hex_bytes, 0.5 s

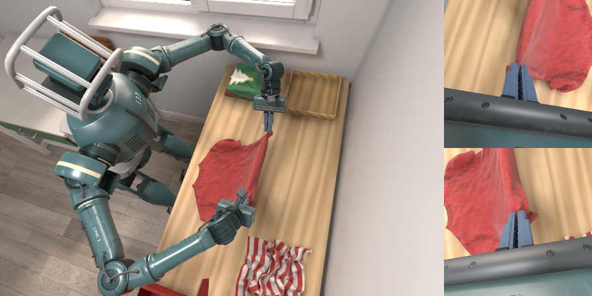R -46 853 203, 25 81 53, 94 -8 -32, 3. L 51 847 474, -10 80 -60, -96 9 28, 3. Base. Camera 1045, -13 89 43, 99 14 0

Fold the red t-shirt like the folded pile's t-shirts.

63DA37AA07A46E27CEFA761F5A8ABA8686D2832F97800800800
